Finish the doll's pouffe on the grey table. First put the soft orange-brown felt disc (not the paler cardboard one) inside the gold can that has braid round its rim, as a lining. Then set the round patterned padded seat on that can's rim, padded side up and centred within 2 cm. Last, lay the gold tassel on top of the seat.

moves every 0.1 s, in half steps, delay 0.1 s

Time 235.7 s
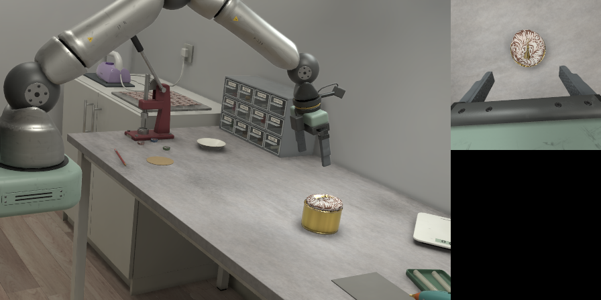C515 R569602620528595511538500407110e471507604

done
